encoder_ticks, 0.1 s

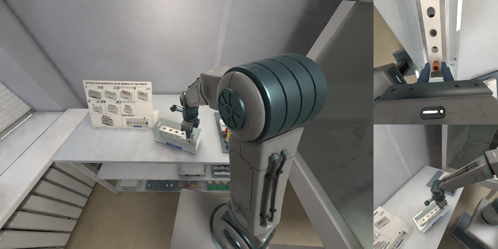R joints -48 15 -18 117 6 49 127, 413 222 115, 0 0 -100, 98 -19 0, 29. Torso joints 480. Base. Camera 2 164 641, 67 12 -74, 17 -98 0
1501,2214,1841,3381,2117,2607,3498,29,480,0,0,2048

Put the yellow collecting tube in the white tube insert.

1501,2187,1836,3360,2104,2653,3504,29,480,0,0,2048
